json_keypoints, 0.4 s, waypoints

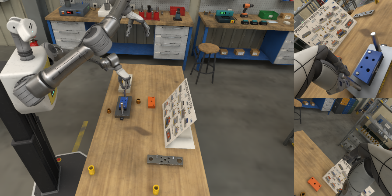R 659 130 573, 0 0 -100, 100 0 0, 104, tips 9 -10 133, 25 112 135, 7 113 135, -11 113 131. L 575 193 134, 0 -4 -100, -71 71 -3, 6, tips 16 -38 134, 26 -59 136, 7 -61 135, -11 -46 60. Base. Camera 424 -1035 1031, 20 75 -63, 97 -24 3
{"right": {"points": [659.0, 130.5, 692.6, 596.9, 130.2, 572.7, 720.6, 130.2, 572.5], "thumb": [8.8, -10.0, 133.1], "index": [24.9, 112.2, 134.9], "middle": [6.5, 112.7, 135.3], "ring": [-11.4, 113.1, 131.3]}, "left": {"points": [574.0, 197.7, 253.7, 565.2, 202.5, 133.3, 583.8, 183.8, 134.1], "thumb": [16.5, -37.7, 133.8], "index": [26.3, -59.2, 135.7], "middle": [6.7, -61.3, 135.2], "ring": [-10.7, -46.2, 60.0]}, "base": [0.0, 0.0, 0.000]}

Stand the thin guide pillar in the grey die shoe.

{"right": {"points": [658.9, 130.1, 692.7, 596.9, 130.0, 572.8, 720.6, 130.0, 572.6]}, "left": {"points": [573.4, 197.4, 235.3, 567.2, 199.8, 115.1, 581.3, 185.6, 115.7], "thumb": [15.5, -52.7, 128.8], "index": [23.8, -49.9, 132.2], "middle": [6.0, -54.6, 131.6], "ring": [-10.7, -45.8, 60.1]}, "base": [0.0, 0.0, 0.001]}
